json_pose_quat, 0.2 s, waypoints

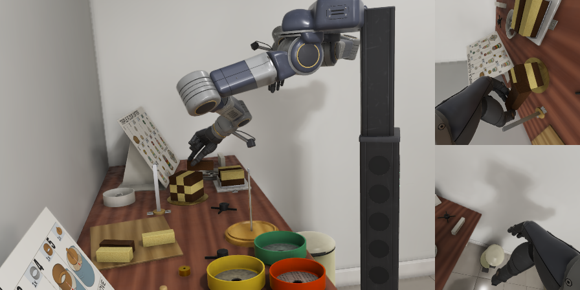R 319 -405 346, 12 5 -99, 29 -96 -2, 96, tips 15 -12 123, 21 106 124, 4 106 125, -13 107 122, -28 104 102. L 471 102 156, 58 45 -68, -54 84 8, 23, tips 15 -28 124, 24 -67 125, 7 -67 125, -10 -41 59, -22 -41 54. Base. Camera -161 1474 515, 36 -91 -20, -93 -35 -7
{"right": {"position": [0.319, -0.405, 0.346], "rotation": [0.017, -0.987, -0.145, -0.062], "gripper": 0.096, "thumb": [0.015, -0.012, 0.123], "index": [0.021, 0.106, 0.124], "middle": [0.004, 0.106, 0.125], "ring": [-0.013, 0.107, 0.122], "little": [-0.028, 0.104, 0.102]}, "left": {"position": [0.471, 0.102, 0.156], "rotation": [0.371, -0.245, 0.883, 0.150], "gripper": 0.023, "thumb": [0.015, -0.028, 0.124], "index": [0.024, -0.067, 0.125], "middle": [0.007, -0.067, 0.125], "ring": [-0.010, -0.041, 0.059], "little": [-0.022, -0.041, 0.054]}, "base": [0.000, 0.000, 0.000]}

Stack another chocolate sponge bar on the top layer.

{"left": {"position": [0.463, 0.051, 0.160], "rotation": [0.372, -0.242, 0.884, 0.149], "gripper": 0.009, "thumb": [0.015, -0.032, 0.123], "index": [0.024, -0.066, 0.125], "middle": [0.006, -0.065, 0.125], "ring": [-0.011, -0.042, 0.059], "little": [-0.021, -0.041, 0.053]}}
